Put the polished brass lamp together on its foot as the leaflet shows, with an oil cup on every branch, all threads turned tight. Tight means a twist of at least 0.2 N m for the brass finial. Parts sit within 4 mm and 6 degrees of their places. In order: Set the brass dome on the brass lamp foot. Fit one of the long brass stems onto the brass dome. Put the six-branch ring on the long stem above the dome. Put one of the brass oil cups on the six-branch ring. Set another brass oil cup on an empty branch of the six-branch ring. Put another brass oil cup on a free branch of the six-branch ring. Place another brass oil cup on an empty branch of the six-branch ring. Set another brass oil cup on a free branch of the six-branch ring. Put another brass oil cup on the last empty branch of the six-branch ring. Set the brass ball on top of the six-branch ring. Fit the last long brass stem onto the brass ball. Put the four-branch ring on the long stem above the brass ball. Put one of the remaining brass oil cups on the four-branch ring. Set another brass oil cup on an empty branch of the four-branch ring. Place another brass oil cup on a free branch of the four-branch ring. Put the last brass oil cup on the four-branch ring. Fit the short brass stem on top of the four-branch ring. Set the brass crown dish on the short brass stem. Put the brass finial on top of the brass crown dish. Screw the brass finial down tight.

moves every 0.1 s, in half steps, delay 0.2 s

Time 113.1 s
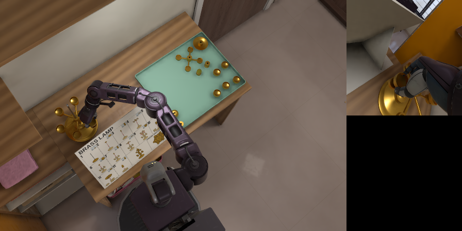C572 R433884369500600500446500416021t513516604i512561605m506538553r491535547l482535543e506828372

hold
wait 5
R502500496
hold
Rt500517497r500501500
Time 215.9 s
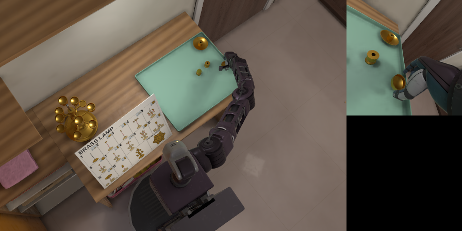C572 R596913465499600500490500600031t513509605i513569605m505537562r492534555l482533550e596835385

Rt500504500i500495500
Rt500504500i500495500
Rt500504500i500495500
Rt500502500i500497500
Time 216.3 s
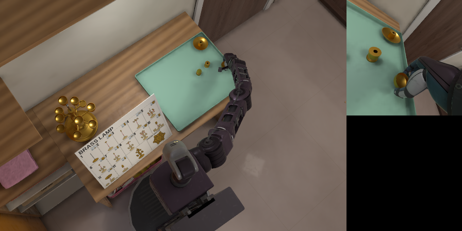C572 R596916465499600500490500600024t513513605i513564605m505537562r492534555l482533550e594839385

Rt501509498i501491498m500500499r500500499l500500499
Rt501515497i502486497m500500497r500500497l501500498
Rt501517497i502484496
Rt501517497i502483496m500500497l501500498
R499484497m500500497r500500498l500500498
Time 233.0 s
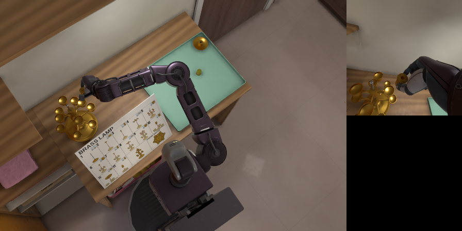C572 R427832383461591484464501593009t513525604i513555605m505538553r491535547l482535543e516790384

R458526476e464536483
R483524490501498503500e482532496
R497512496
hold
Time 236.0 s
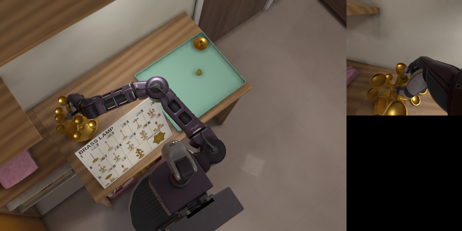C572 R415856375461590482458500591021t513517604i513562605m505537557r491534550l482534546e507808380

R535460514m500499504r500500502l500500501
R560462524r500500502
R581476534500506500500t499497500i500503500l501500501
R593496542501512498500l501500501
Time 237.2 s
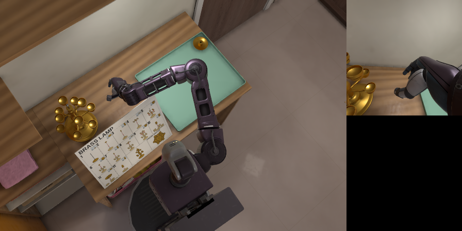C572 R461856399458590493483500599025t512513604i512565605m505536562r491534555l482534549e547803398

R594526545500522500500e581512501
R596526545501522498500
R594524545501520498500
R592524544500520500500
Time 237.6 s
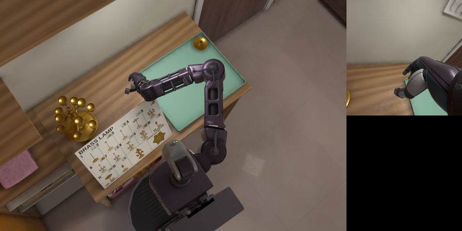C572 R478861408457590498496500600025t512513604i512565605m505536562r491534555l482534549e560805399

R594526545500520500500e579512482
R594526545501520498500
R594524545501522498500
R592524544500522500500
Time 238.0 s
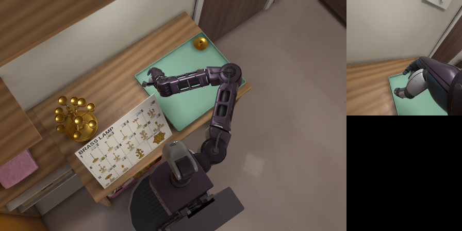C572 R501867420458591505512500599025t512513604i512565605m505536562r491534555l482534549e581809396

R591524545500520500500
R593524546500520500500
R592524544501520498500
R590524543501520498500
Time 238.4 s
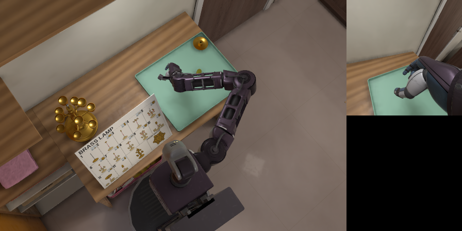C572 R518872429459591510525500597025t512513604i512565605m505536562r491534555l482534549e592812392

R578520537500518500500
R555514528500514500500
R533508515
R513504506501504498500
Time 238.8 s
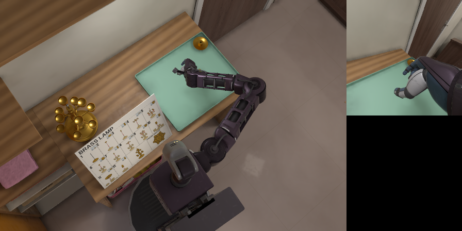C572 R535877438460591516538501593025t512513604i512565605m505536562r491534555l482534549e602814386

R502500501
hold
hold
hold
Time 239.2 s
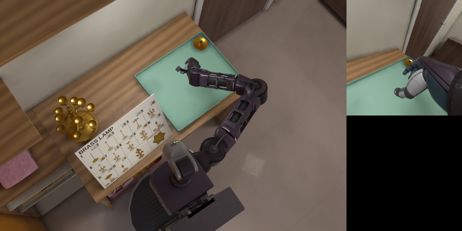C572 R538878440462591517540500591025t512513604i512565605m505536562r491534555l482534549e603814384

hold
R496498498
hold
R496498498
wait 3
B500497505
B500489518
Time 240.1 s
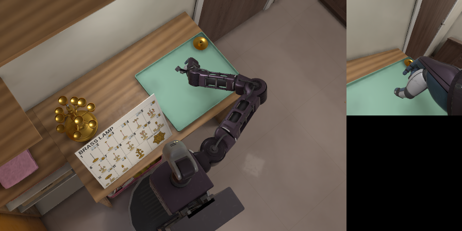C572 R538877440462591517540500592025t512513604i512565605m505536562r491534555l482534549e603814385

B499478535
B500469549
B500463558
B500463559
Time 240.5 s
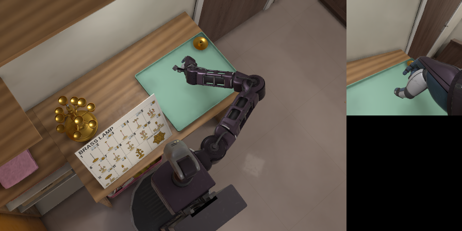C572 R533877442461591515535500594025t512513604i512565605m505536562r491534555l482534549e602814391

B500467553
B500475540
B500486523
hold
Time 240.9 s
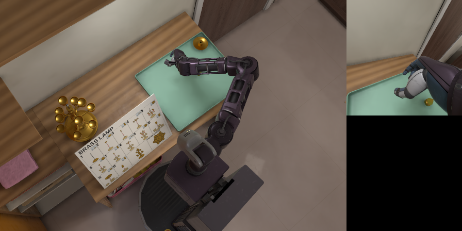C572 R519878449459591508519500598025t512513604i512565605m505536562r491534555l482534549e595814410

hold
hold
hold
hold
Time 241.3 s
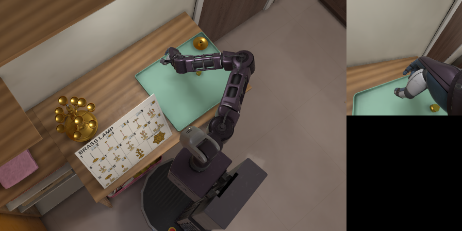C572 R515877450459591506515500599025t512513604i512565605m505536562r491534555l482534549e592814414

hold
hold
hold
R515506513500504500500
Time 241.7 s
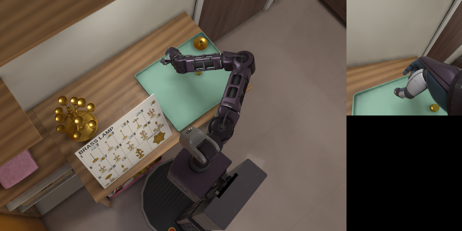C572 R515878450459591506515500599025t512513604i512565605m505536562r491534555l482534549e593814414

R535516530500508500500
R555526547500514500500
R568532559500518500500
R575534567500520500500
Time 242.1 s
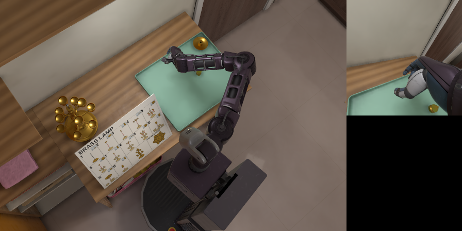C572 R519879453459591507518500598025t512513604i512565605m505536562r491534555l482534549e594815414

R576536568500520500500
R576536568503520500500
R576534568503520500500
R576534568500522500500e486506507
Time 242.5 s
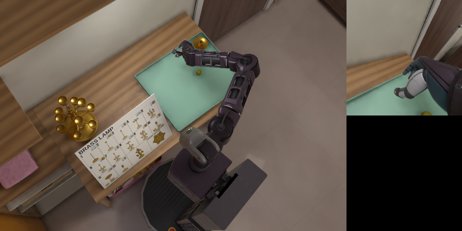C572 R533887468460591512531501595025t512513604i512565605m505536562r491534555l482534549e598817412

R576536568500522500500
R575536567501520498500
R574540564501520498500
R564544557501518498500
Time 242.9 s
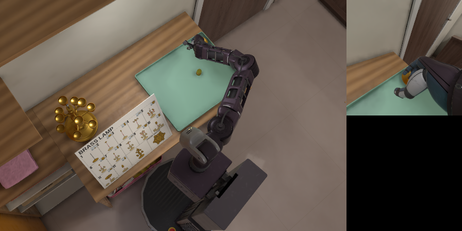C572 R552895485462591519546501589025t512513604i512565605m505536562r491534555l482534549e594819413

R552550547501514498500
R528546526503508500500
R509540508
R500524497
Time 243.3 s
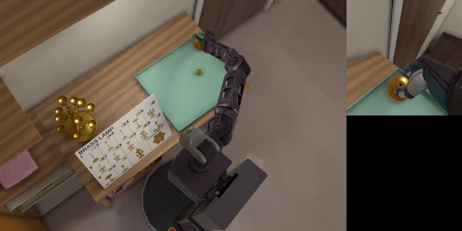C572 R563904496465591523555500584025t512513604i512565605m505536562r491534555l482534549e587825415

hold
hold
hold
hold
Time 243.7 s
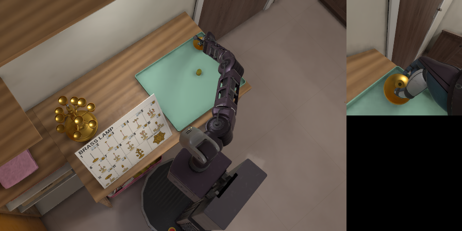C572 R565910497465591524556500583025t512513604i512565605m505536562r491534555l482534549e583830415

R500514497
R500530497t500505500i500495500l501499501
R500536497498500499500
R500528497i500495500
R498514496500500500500t500504500i500495500
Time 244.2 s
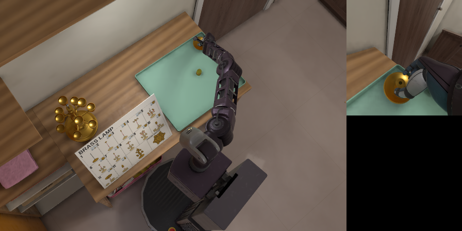C572 R565913497465591524556500583024t513514604i512564605m505536562r491534555l482533550e581833415

R500504494t500504500i500495500
Ri500495500
Rt500504500i500495500
Rt500504500i500495500
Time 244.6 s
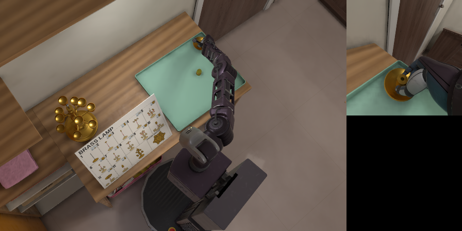C572 R565917497465591523556500583014t513520604i513557605m505536562r491534555l482533550e578837414

R500498497t500505499i501494498
Rt501515496i502485495m500500498r500500498l500500498
Rt502524491i504477490m500500497
Rt503526490i505476489r500500497l501500498
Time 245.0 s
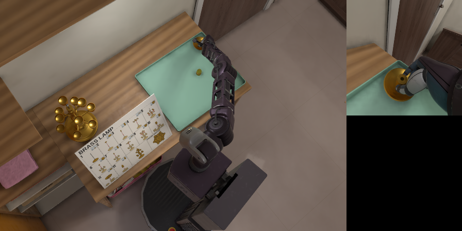C572 R565917497465591524556500583012t513521605i513554605m505536562r491534555l482533550e577837414

Rt503526490i504474489m500500497l501500498
Ri501474488m500500497r500500498
Rr500500498l500500498
Rm500500497r500500498l500500498
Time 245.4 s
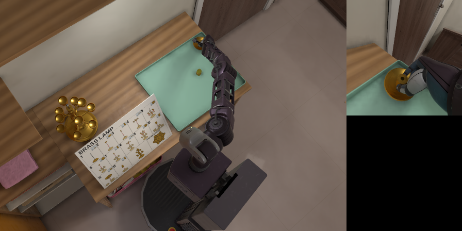C572 R565917497465591524556500583010t512523604i513554605m505536559r492533553l483533547e577837414

R501496496
Rm500500497r500500498l500501498
hold
R500496494
Rm500501499r500501498l500501499
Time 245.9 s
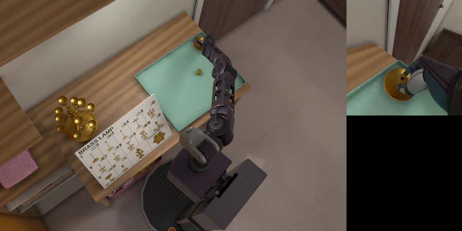C572 R565917497465591523556500583010t512523604i513554605m506536555r492533550l482533545e578837414

hold
R498484496
R498460496e523460507
R491436489500496500500e543440508
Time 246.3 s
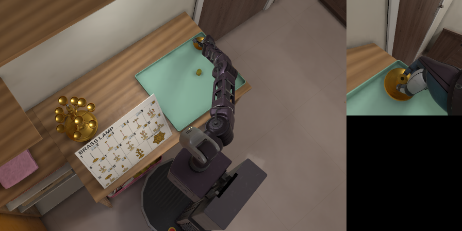C572 R565917497465591524556500583010t512523604i513554605m506537553r492534548l482534544e578837414

R475420474500490500500r500501499l500501499e561432502
R454418458500480500500e566440493
R435426447500472500500e559452487
R425432441499468502500e544460488
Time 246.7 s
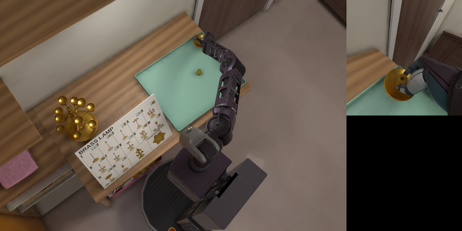C572 R561904494465591522552500585010t512523604i513554605m506537553r492535547l482535543e590823414

R421436438499466502500e537470487
R421438438499466502500
R421438438500466500500
R420436439500466500500
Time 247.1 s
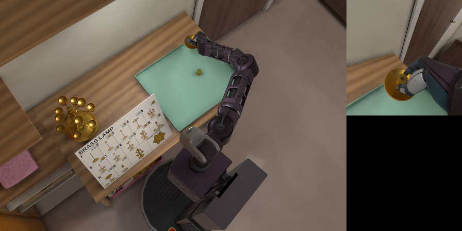C572 R548892483461591515535500594010t512523604i513554605m506537553r492535547l482535542e597817412

R422438441499466502500
R420438439499466502500
R420438439500466500500
R420436439500466500500
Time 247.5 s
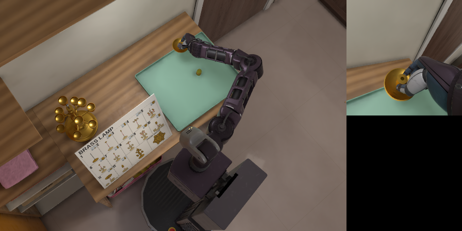C572 R532879471458591505512500599010t512523604i513554605m506537553r492535547l482535542e601814411

R420436439499468502500
R421438438499468502500
R421438438500466500500
R420436439500466500500e466474513
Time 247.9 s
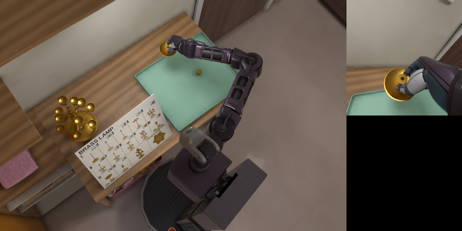C572 R516867458458591495489500599010t512523604i513554605m506537553r492535547l482535542e599812412

R422436441500468500500e461468514
R423436439500468500500t505526490i505475489r499501500
R423438439500468500500
R420438439499468502500
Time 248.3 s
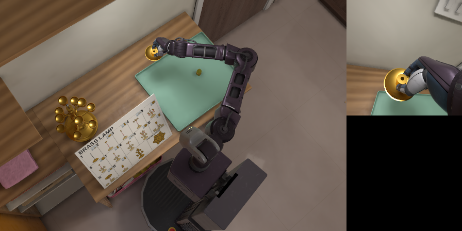C572 R498852443461591485463500593010t512523604i513554605m506537553r492535547l482535542e589806415

R419442438499466502500
R418448435500466500500e434470509
R415454433500466500500e429466505
R412458430500468500500
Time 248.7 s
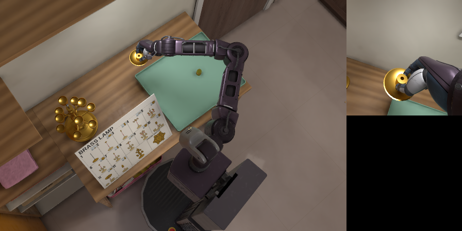C572 R484842432465591476445500583010t514523604i513554605m506537553r491536547l481536542e580802417

R411466432499468502500
R410474430499466502500t502526490
R411482429500466500500
R409488428502468501500e410492486
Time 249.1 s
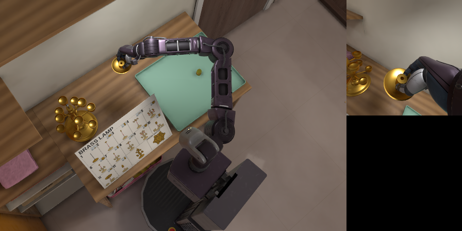C572 R466834418472591469426501568010t514523604i513554605m506537553r491536547l481536542e563796418

R409494428500468503500e409498480
R409498428500470503500e406508475
R409500428500470500500e398512465
R409500428500472500500e402516458
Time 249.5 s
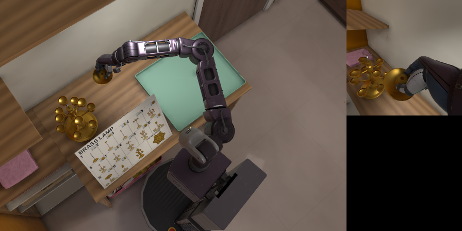C572 R445832401481591462411500545010t514523604i513554605m506537553r491536547l481536542e539796413

R408500426500472503500e400518448
R412502430500474503500e402520439
R417506434502478501500e405520429
R433512446502484501500t501525490
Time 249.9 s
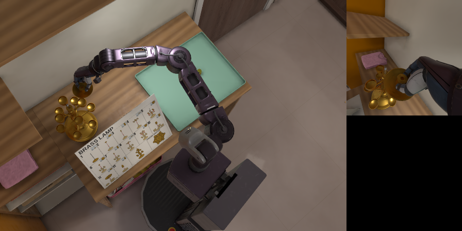C572 R426832386490590459403501525010t514523604i513554605m506537553r491536547l481536542e518799402

R457524464502490501500
R482522484
R497510495
R501500498500500500500
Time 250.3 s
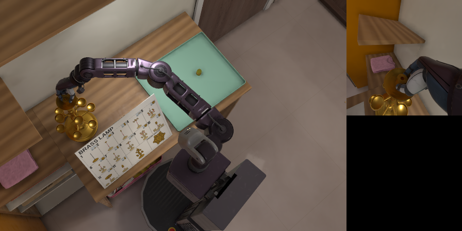C572 R414835376494591458401501515010t513523604i513554605m506537553r491536547l481536542e507803392

hold
hold
hold
hold
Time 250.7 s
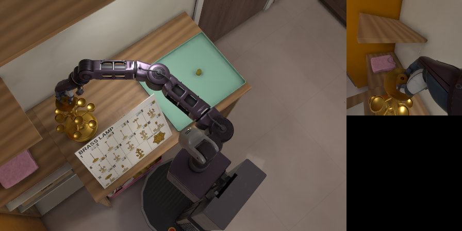C572 R414837376494591458401500514010t512523604i513554605m506537553r491536547l481536542e506804391

hold
hold
R503498497
R503498500
hold
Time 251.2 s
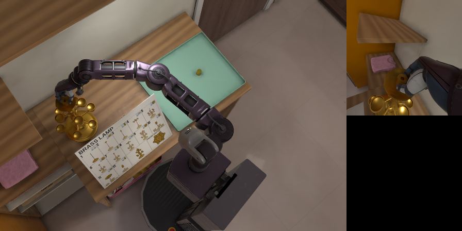C572 R414837376494591458401500514010t512523604i513554605m506537553r491536547l481536542e506804391

hold
hold
R501502493
R502508491
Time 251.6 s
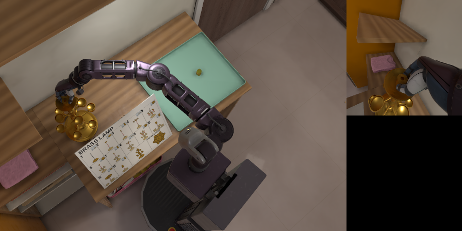C572 R414837376494591458401500514010t512523604i513554605m506537553r491536547l481536542e506804392

R501514493
R500516497
R500524497
R503534497
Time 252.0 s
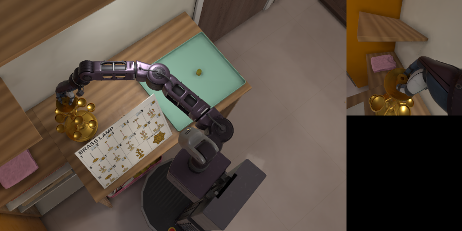C572 R414839376494591458401501514010t512523604i513554605m506537553r491536547l481536542e506805392

R503536497
R501532498t502519494i503480493
R501522498t501507498i501493498
R501510496t500499500i500501500
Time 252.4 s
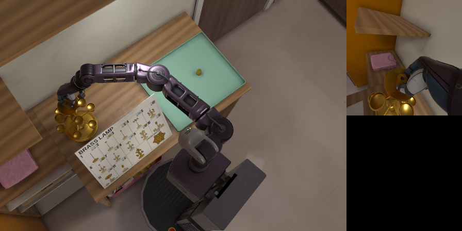C572 R414846376494591458401500514010t512523604i513554605m506537553r491536547l481536542e507809392

Rt500497500i500503500
Rt500495500i500505500
Rt500492500i500508500m500499504r500500503l500499503
Rt500494500m500500505r500499503
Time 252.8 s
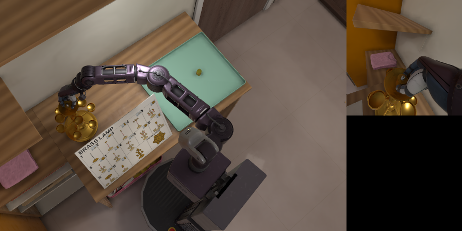C572 R414849376494591458401500514014t512520604i512557605m506537553r491536547l481536542e507811393

Rt500497500i500504500m500500505r500498506l500499504
Rm500500505r500499503l501498503
R502488504m500500504r500500503l501498503
R504472514r500500502l501499502
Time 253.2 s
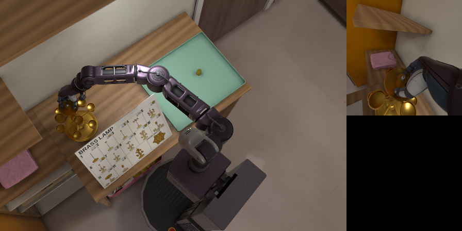C572 R414849376494591458401500514024t512514604i512564605m506537558r491534551l481534546e507811392

R510462535m500500502
R517462560r500500502l500500502
R534480571503498500500t500499500i500501500e526488525
R556502567506496500500
